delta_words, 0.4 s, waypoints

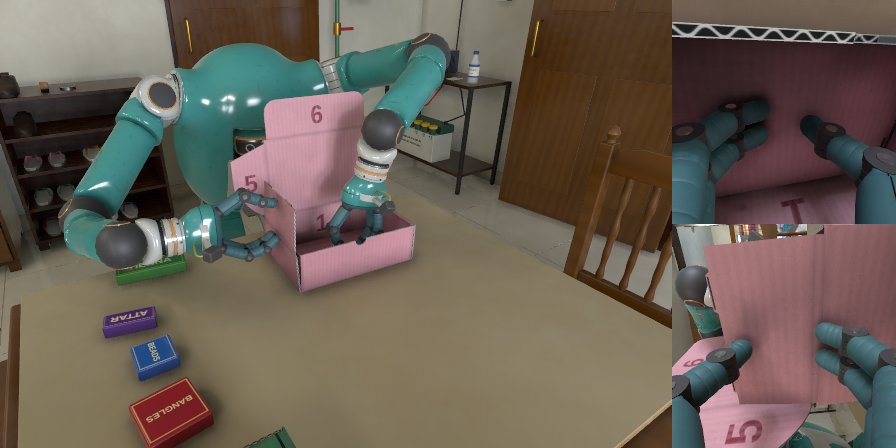R -117 354 694, 88 7 47, -6 100 -3, 49, tips 0 -34 145, 12 32 146, -12 33 146. L 26 440 750, -23 97 -7, -86 -24 -45, 23, tips 0 21 145, 12 -19 146, -12 -20 146. Base. Camera 475, 0 46 89, 100 0 0

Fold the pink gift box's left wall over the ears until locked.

R right 11 down 16 away 4 tipnear 9 ccw 1 tipleft 18 open 1t500500500i500501500m500501500 L left 1 down 10 tipleft 1 open 9t500500500i500488504m500495502 B500500500
